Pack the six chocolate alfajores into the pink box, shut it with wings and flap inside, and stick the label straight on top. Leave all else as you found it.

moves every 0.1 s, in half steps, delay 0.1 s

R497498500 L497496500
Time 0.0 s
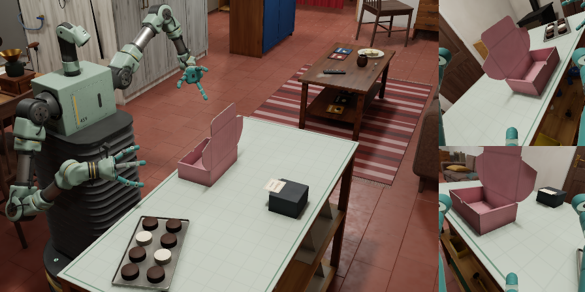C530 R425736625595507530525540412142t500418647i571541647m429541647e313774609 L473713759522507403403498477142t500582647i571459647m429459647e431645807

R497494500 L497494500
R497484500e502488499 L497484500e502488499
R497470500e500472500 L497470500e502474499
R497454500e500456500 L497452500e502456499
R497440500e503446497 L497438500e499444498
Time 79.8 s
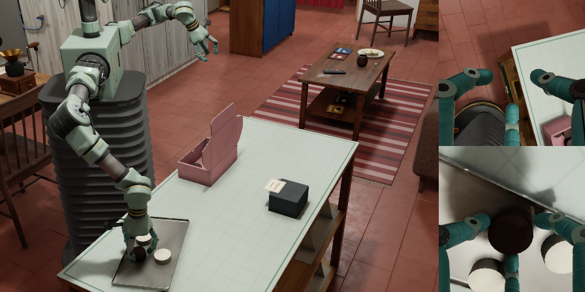C530 R433765541490599497523505597055t500465646i531518647m470518647e392655557 L487689792544588515589459477050t500533647i529483647m471484647e420653838

Rt500502499i496498498m504497498
Rt500505498i492495497m509495497
R497494500t500508498i490494497m511493496
R497472500t500508498
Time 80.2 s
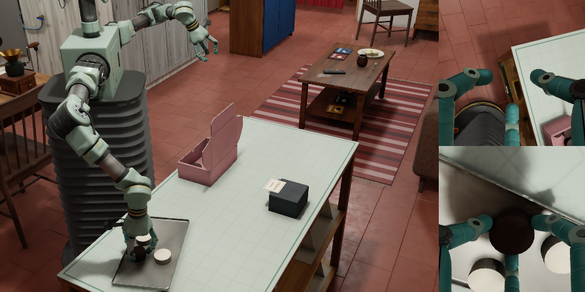C530 R433765541490599497523505597052t500466646i529517646m471517646e392655557 L487689792544588515589459477050t500533647i529483647m471484647e420653838

R498444504499500498500i491495497
R507422525491500489500
R513414551484504480500
R523428585480506472500
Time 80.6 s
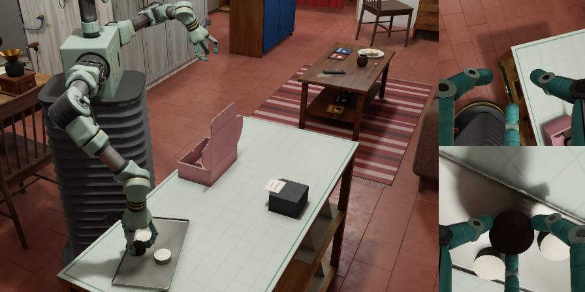C530 R434756543494600493524508597051t500467646i529517646m471516646e394642558 L487689791544588515589459477050t500533647i529483647m471484647e420653838

R528446611482508471500e512428518
R539468631483508470500e491488502
R550482640485510469500e480542488
R559494643488514466500
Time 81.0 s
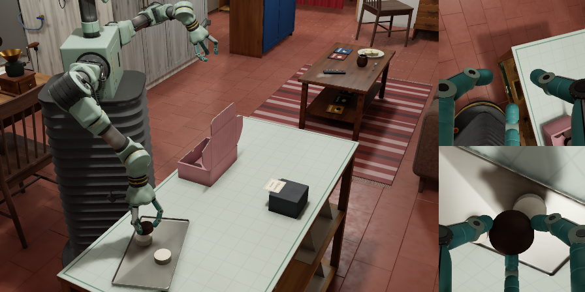C530 R439750558506598484528514595051t500467646i529517646m471516646e395634560 L487689792544588515589459477050t500533647i529483647m471484647e420653838

R564504642491518466500
R564510642496522470500
R562514643501524476500
R557514642506524482500
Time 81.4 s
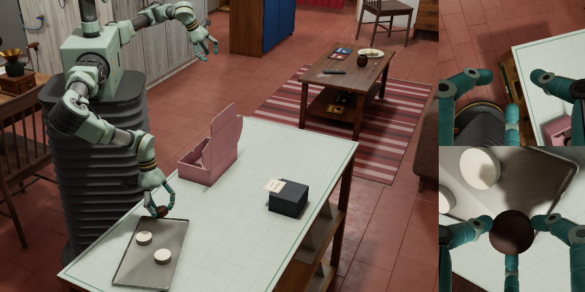C530 R449751580520595478539513591051t500467646i529517646m471516646e392650557 L487689792544588515589459477050t500533647i529483647m471484647e420653838

R549512646511524491500
R543506648514522499500
R539496652517520505500
R536484651518518506500
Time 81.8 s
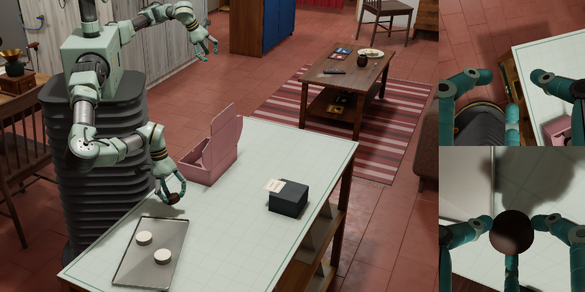C530 R457753603522596481551505586051t500467646i529517646m471516646e395685561 L487689792544588515589459477050t500533647i529483647m471484647e421653838

R533470651519518508500
R531454645519520508500
R530440641519522508500
R533432636518524506500
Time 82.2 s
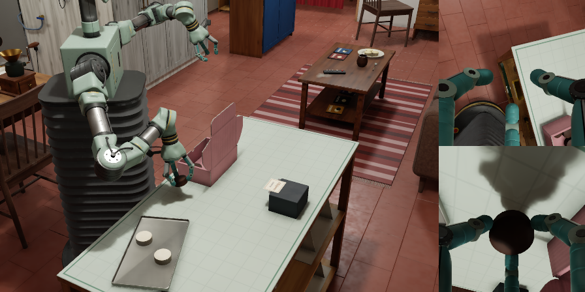C530 R462749626516598490560499580051t500467646i529517646m471516646e412701573 L487689792544588515589459477050t500533647i529483647m471484647e420653838

R535430634518526506500
R540440635516526507500e639478591
R546454638515528509500e630482603
R551474642513526513500e617494619
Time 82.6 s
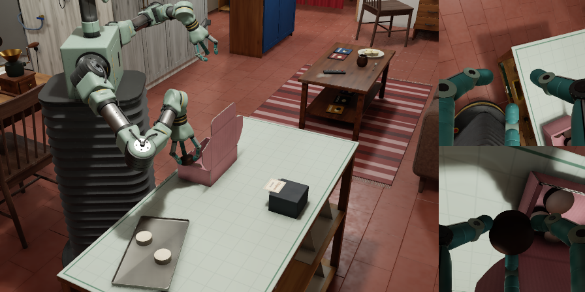C530 R469739651511599498572494569051t500467646i529517646m471516646e439699588 L487689792544588515589459477050t500533647i529483647m471484647e420653838

R554494642511526517500e601502624
R553514638509524521500e581516630
R552532630509524524500
R542538605508520522500
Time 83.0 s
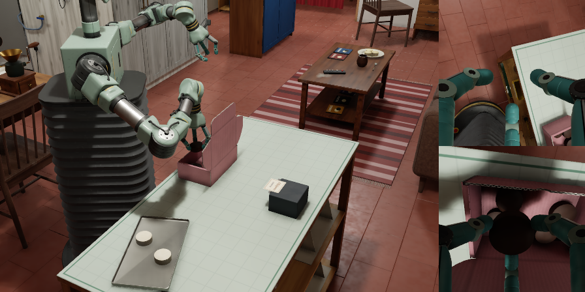C530 R476739670502600501580498560051t500467646i529517646m471516646e452699603 L487689792544588515589459477050t500533647i529483647m471484647e420653838

R527536571506514521500
R513526538
R504514515504506507500
hold
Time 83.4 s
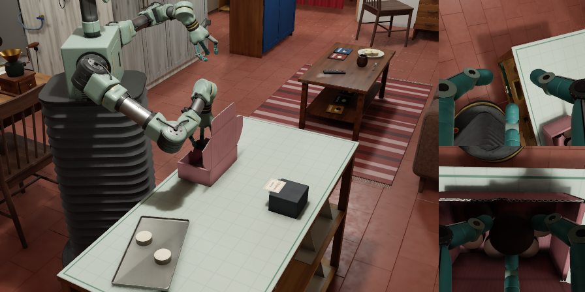C530 R481745682491600504584505554051t500467646i529517646m471516646e457702617 L487689792544588515589459478050t500533647i529483647m471484647e420653838

hold
hold
hold
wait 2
R499496496
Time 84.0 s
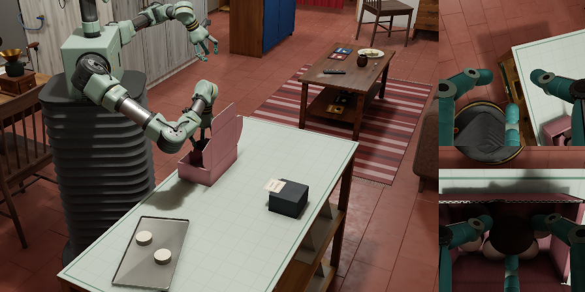C530 R481745682491599505585505553051t500467646i529517646m471516646e457703617 L487689792544588515589459477050t500533647i529483647m471484647e420653838

hold
hold
hold
R499520498i492494498m510495497
R499544498e479542515
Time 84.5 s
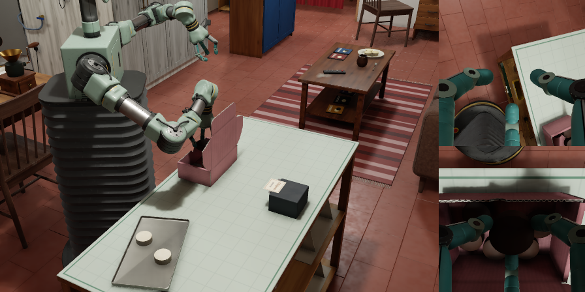C530 R481745682491599505585505553051t500467646i529517646m471516646e457703617 L487689792544588515589459477050t500533647i529483647m471484647e420653838

R496570498e465564521
R496584498499500498500e458572524
R497578497e459564523
R497564497
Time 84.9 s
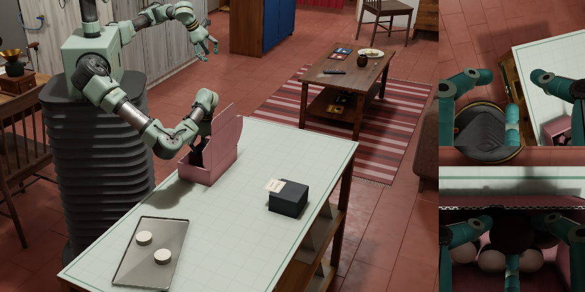C530 R481756682491599505585505553051t500467646i530516646m472517646e452711619 L487689792544588515589459478050t500533647i529483647m471484647e420653838

R497548497i491495497m508494497
R497536497
R496524498
R497510500
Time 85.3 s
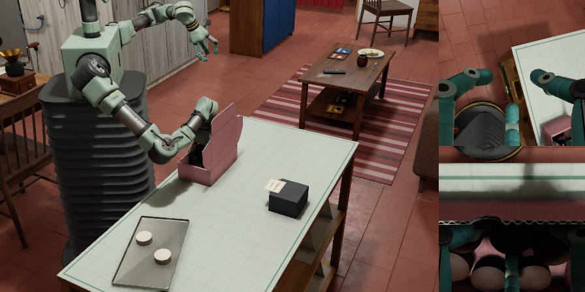C530 R481764682491599504585505553051t500467646i529516646m471517646e448717622 L487689792544588515589459478050t500533647i529483647m471484647e420653838

R497502500
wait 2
Rt500504499i496498499m504497499
Rt500499500i500500501m501500500
Rt500498500i501501500m499501500
Rt500497500i502501500m498501500
Rt500497500i503502500m497502500
hold
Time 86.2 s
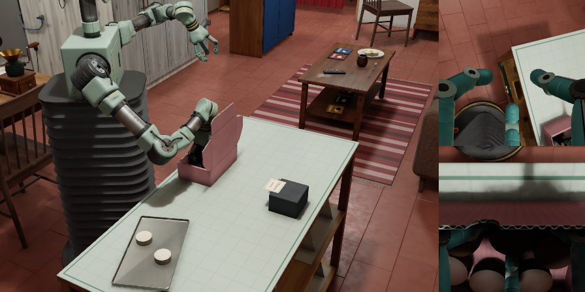C530 R481765682491600504585505553057t500463646i532518646m469518646e447718622 L487689792544588515589459477050t500533647i529483647m471484647e420653838

Rt500498500i502501500
hold
R499486498
R499466498
R499438498t500499500
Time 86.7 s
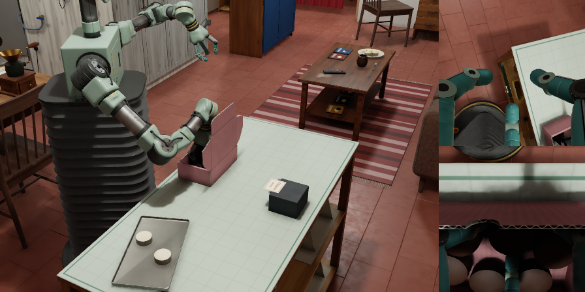C530 R481765682491600504585505553060t500462646i533519647m467519646e447718622 L487689792544588515589459477050t500533647i529483647m471484647e420653838

R499412498500500497500m499500500e540444483
R494402492502500490500e536440471
R485404484504500476500i500501500e518452459
R474420472505502465500e496470444
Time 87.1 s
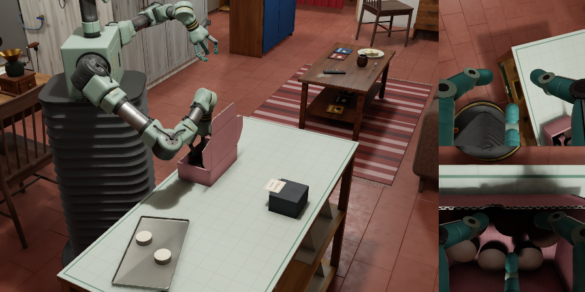C530 R481752682494600505585502553061t500461646i533519647m467519646e452711619 L487689792544588515589459478050t500533647i529483647m471484647e420653838

R465440457506502457500e471492433
R460454442505502455500e452506425
R461462434505502455500
R465466438504502463500
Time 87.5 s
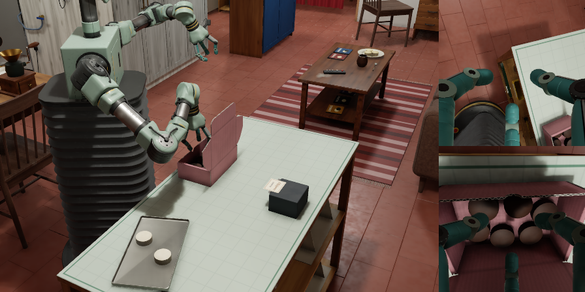C530 R476742674520598508583479551061t500461646i533519647m467519646e447708606 L487689792544588515589459477050t500533647i529483647m471484647e420653838

R464472452499500477500
R468478470498500488500
hold
hold
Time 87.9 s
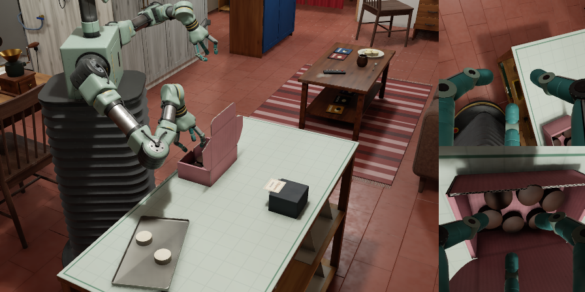C530 R472739668530595508581471551061t500461646i533519647m467519646e443707599 L487689792544588515589459477050t500533647i529483647m471484647e420653838

hold
hold
hold
B500501497
B500505487
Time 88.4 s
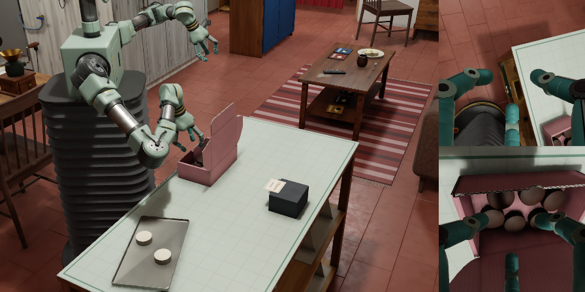C530 R472738668530595508581471551061t500461646i533519647m467519646e443706598 L487689792544588515589459477050t500533647i529483647m471484647e420653838

B501511472
B501517458
B501522446
B502526436
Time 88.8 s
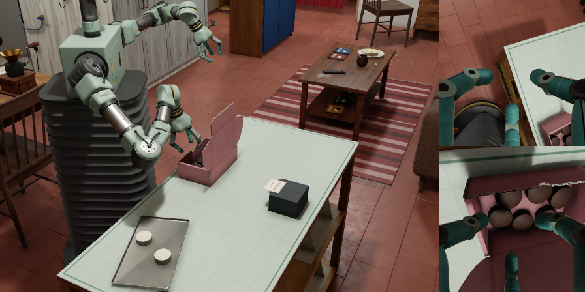C530 R469738664530595505584471545061t500461646i533519647m467519646e435706598 L494688787545588512587459471050t500533647i529483647m471484647e431653838

B503529430
B503530427
B503529426
B503527430
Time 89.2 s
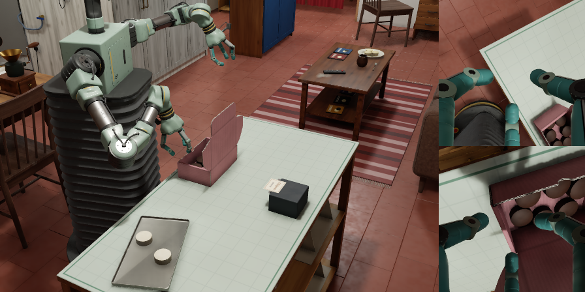C530 R461738658531595499592471527061t500461646i533519647m467519646e414707599 L510689773547588502579459454050t500533647i529483647m471484647e458653836

B502525437
B501522446
B501517457
B501511472
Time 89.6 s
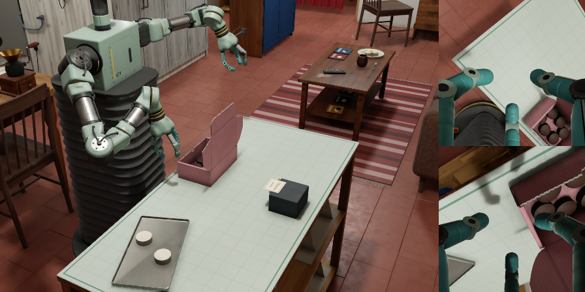C530 R452738652530595493595471509061t500461646i533519647m467519646e394707604 L522689756546588493569459440050t500533647i529483647m471484647e483653827

B500505487
hold
hold
hold
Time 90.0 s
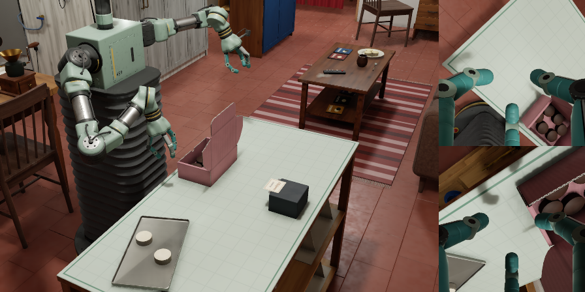C530 R449738651530595492596471504061t500461646i533519647m467519646e389707605 L524689751546588491566459436050t500533647i529483647m471484647e490653824

hold
hold
hold
hold
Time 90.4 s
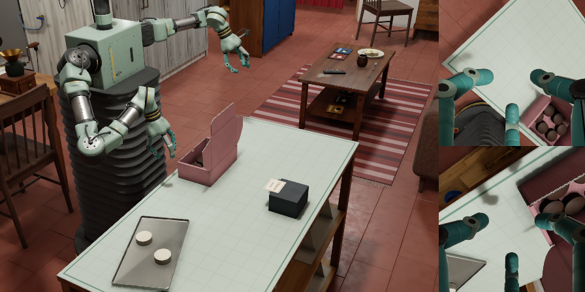C530 R449738651530595492596471504061t500461646i533519647m467519646e389706605 L524689751546588491566459436050t500533647i529483647m471484647e489653824

hold
R510490497499494498500t500502500i498499500m502499500 L495500484500506500500
R525478495495486497500t500504500i496497500m504498500 L493504469502512499500
R545460495489476493500t500504500m504498500 L491512445502520499500
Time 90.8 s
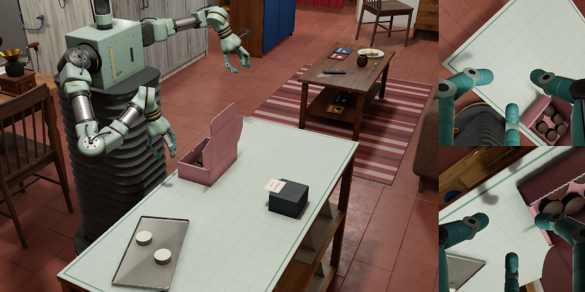C530 R449738651530595492595471505061t500461646i533519647m467519646e390706605 L524689751546588490565459436050t500533647i529483647m471484647e489653824

R555442494485466491500t500501500i500499500m501500500 L490518428503526500500
R557426494481458490500t500503500i495498499m505497499e552468504 L489522414503532503500
R556414496478454489500i499500500m501499500e555460501 L488522406501534504500
R553406498478452489500i496498499m503498499e555454501 L490522405501536507500
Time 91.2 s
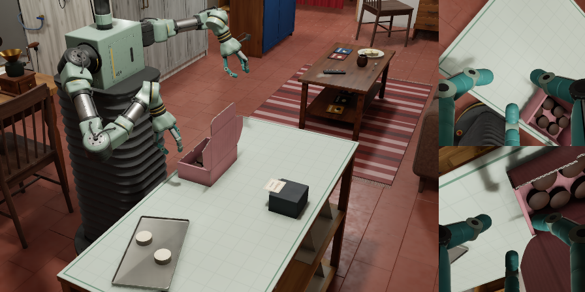C530 R457731650535593490592468522053t500465646i530517646m471517646e396703606 L523692741544589486557460428050t500533647i529483647m471484647e494654818

R550402498480452491500t500499500i501500500m499500500e553446498 L494522407499536511500
R547400501481452492500t500500501e550446501 L503522412500534516500
R546400499481450495500m499501501e546436496 L513522415498532520500
R543402496483450498500t500501500e541430493 L517522419498530523500
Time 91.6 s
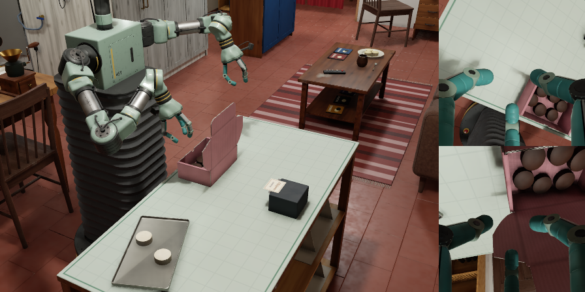C530 R467715650542590490580468551050t500466647i528516646m472516646e406692605 L523696725534591478543464417050t500533647i529483647m471484647e499657805

R546406491486448501500 L518524424497528525500
R554416477490448503500 L517524429499526527500
R563428464495448507500 L513524433499526527500
R569448449499448508500 L506526438499524527500
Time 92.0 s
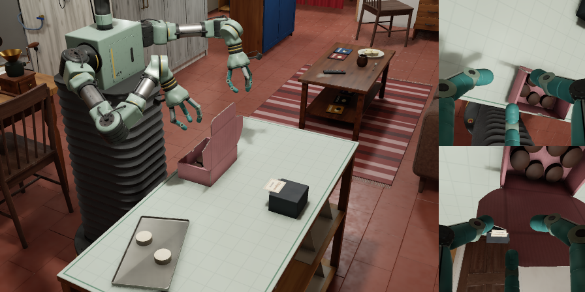C530 R474702648544590494565473571050t500467647i529516646m471517647e410684604 L525700714520595474536468412050t500533647i529483647m471484647e502659797

R571468442503448513500e528504521 L500526440497524528500
R562494439507450515500e526510523 L497528446498522530500
R551514443511450517500 L494528448498522530500
R535532451515452516500 L491530454497520531500
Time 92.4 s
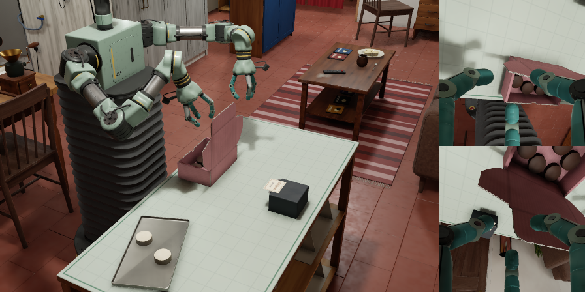C530 R485696640538592506545476586050t500467647i529516646m471517647e414683607 L526704704501596472528473408050t500533647i529483647m471484647e504662787

R524544460518454516500 L490530456497520531500
R513552469521456516500e517510517 L491528464497518531500
R508558475524458519500 L490526469497516531500
R505558483526460520500 L492522478499514527500
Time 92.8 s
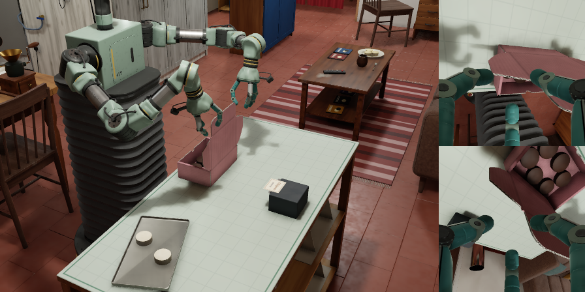C530 R490703634525594523524471592050t500467647i529516646m471517647e417686610 L524709697482594472522476405050t500533647i529483647m471484647e505664777

R504554492526464520500 L493518485498510523500
R502540496523474515500e529488520 L495512491500508516500
R501526502517482512500e525484515 L496506495499504511500
R498514501512490508500 L495504497499504508500
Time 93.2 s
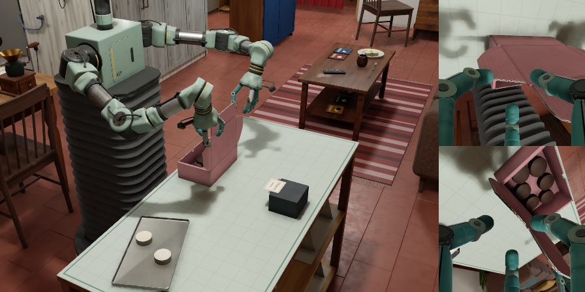C530 R490712632507591541509458591050t500467647i529516646m471517647e421684613 L523713694466590473519479404050t500533647i529483647m471484647e505665769

R498508504508494506500 L496502498
hold
hold
hold
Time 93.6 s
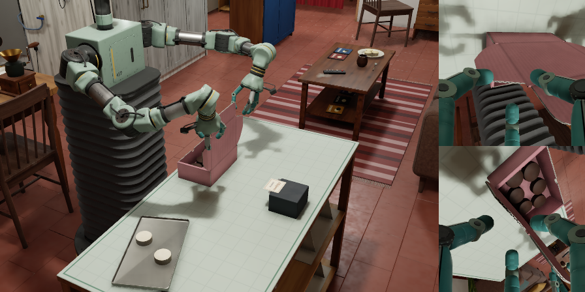C530 R490714632502589545507455589050t500467647i529516646m471517647e422683613 L523714694464589473518479404050t500533647i529483647m471484647e505666768

L496498501
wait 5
L494496499
hold
hold
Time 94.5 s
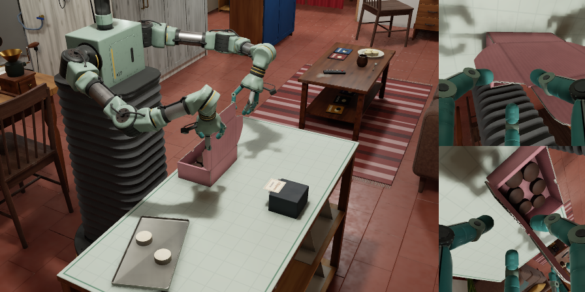C530 R490714632502589545507455589050t500467647i529516646m471517647e422683613 L523714693463589473518479404050t500533647i529483647m471484647e505666768

hold
hold
R500514510502504506500 L494516492505496506500
R507532518504510512500 L490534482509490511500
R513552528506516521500 L486554473514484517500
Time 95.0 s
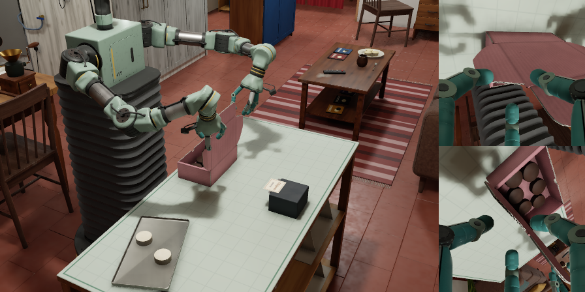C530 R491715633501589546509454589050t500467647i529516646m471517647e422683614 L522715693463589474520480404050t500533647i529483647m471484647e505666768

R516560529506520526500 L486560470518480519500
R513550525504528527500 L487548475520472518500
R507532518501536527500 L490532485521466516500
R500514510499540524500 L492514494521460514500
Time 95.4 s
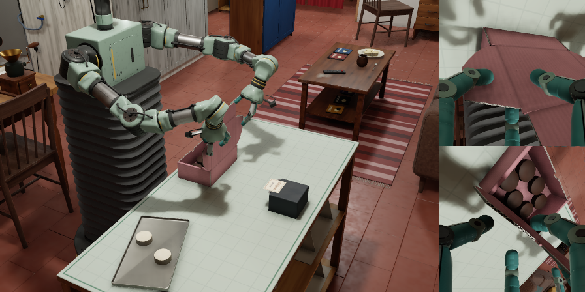C530 R493724637495587549525454585050t500467647i529516646m471517647e427685619 L521723688456587477532492406050t500533647i529483647m471484647e503670759

R497502505496544524500 L494504499522456511500
R494498502496546521500 L494498502519454508500
R494496499495548517500 L495498504515452506500
R492496499496548511500 L495498507510452502500
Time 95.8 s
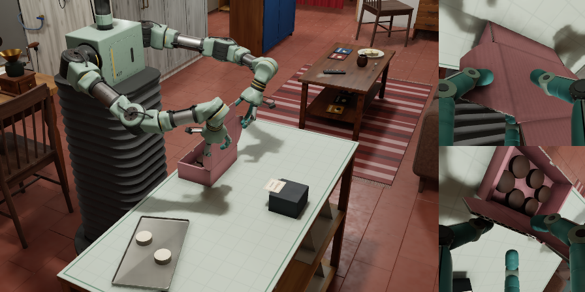C530 R493725638496587549553460575050t500467647i529516646m471517647e426685618 L520725688457587476556505417050t500533647i529483647m471484647e503672759

R492496499495550504500 L494498508507450499500
R489496499497550500500 L495496509503450497500
R487496500497550497500 L494496508500448497500
R487496503499550496500i499501501e454534478 L492496509497448497500
